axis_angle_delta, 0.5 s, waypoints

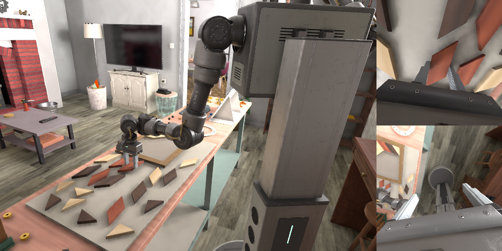R 315 -26 551, 0 0 -100, 0 -100 0, 110. L 230 588 39, 0 0 -100, 55 84 0, 43. Base. Camera -700 415 621, 92 -9 -38, -9 -100 4

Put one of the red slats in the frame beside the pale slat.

right position: 0.0 0.0 0.0
left position: 5.9 -3.2 2.7; rotation: 0.00 0.01 -1.00 8.7; gripper: 3.7
base: 0.0 0.0 0.0
